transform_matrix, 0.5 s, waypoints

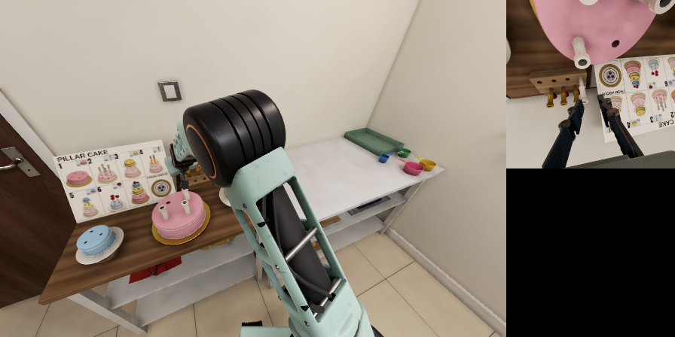R 594 462 194, 57 44 -69, -60 80 1, 34. Base. Camera 7 135 650, 80 0 -60, 0 -100 0
matrix: -0.554 -0.603 0.574 0.594 -0.410 0.798 0.441 0.462 -0.724 0.009 -0.689 0.194; gripper: 0.034
base: 0.000 0.000 0.000

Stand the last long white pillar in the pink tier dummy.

matrix: -0.589 -0.510 0.627 0.662 -0.349 0.860 0.372 0.483 -0.729 0.001 -0.685 0.171
